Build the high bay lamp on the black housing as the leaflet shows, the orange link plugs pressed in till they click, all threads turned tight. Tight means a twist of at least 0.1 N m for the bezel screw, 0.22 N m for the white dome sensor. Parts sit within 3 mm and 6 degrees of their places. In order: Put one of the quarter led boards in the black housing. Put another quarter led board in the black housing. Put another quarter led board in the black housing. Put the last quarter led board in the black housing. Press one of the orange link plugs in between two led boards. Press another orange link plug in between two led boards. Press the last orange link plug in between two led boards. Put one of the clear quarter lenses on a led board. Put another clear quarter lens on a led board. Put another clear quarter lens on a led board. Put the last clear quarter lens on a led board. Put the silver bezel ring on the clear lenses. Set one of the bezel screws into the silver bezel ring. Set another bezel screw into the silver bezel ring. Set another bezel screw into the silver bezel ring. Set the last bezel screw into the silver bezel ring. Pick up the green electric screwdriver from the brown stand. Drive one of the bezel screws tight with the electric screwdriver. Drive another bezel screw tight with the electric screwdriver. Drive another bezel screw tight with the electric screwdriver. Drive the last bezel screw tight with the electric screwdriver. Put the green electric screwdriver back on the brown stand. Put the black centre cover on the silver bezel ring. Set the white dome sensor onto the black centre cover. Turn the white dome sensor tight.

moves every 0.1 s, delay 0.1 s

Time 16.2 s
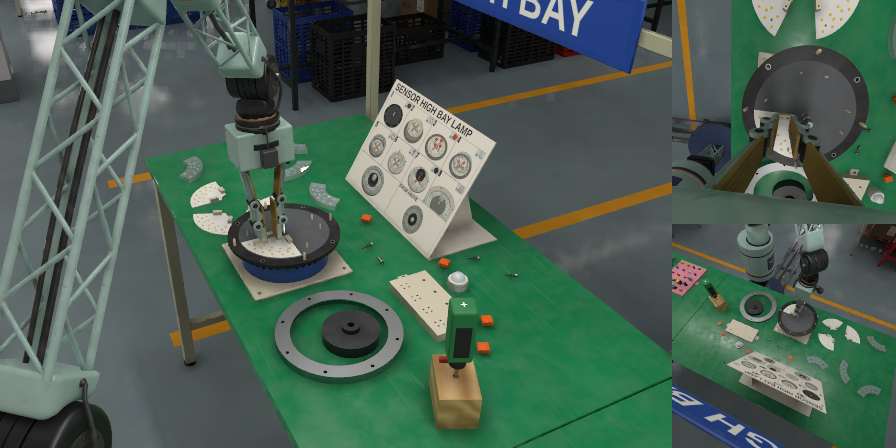C533 R460703559504600494591499542020e434538481

R500500500500500500507
hold
hold
R500495500
R499484501
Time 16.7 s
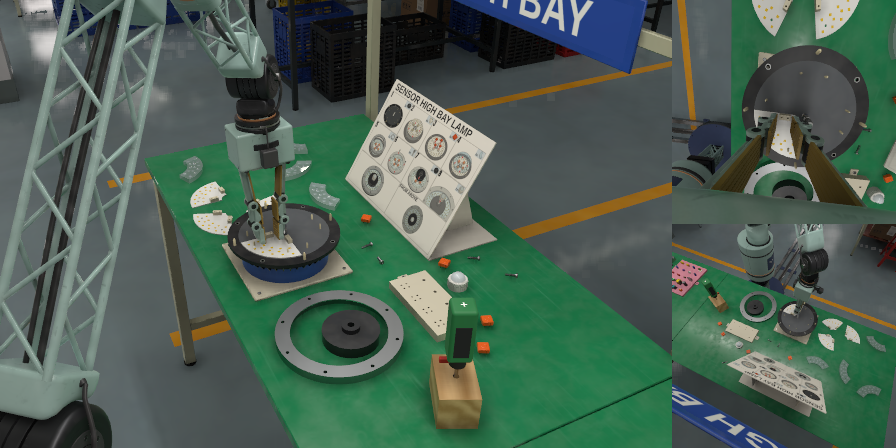C533 R460702559504600494591499542028e434538481

R497474504500501500500
R492472512501502500500
R484481522501505500500
R474495535501508501500
R468509545501509501500
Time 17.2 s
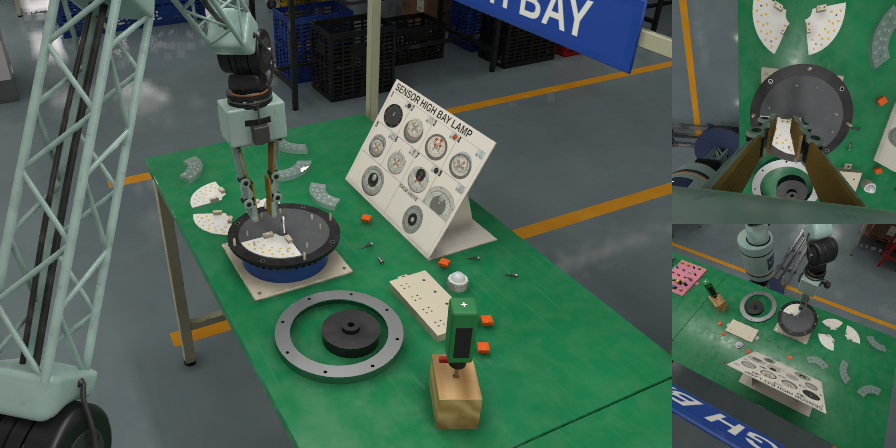C533 R455691565504600495593498537028e430535477

R465515549502510501500
R464516550503511501500
R464516550503511501500
R463517551503511501500
R463517550503511501500
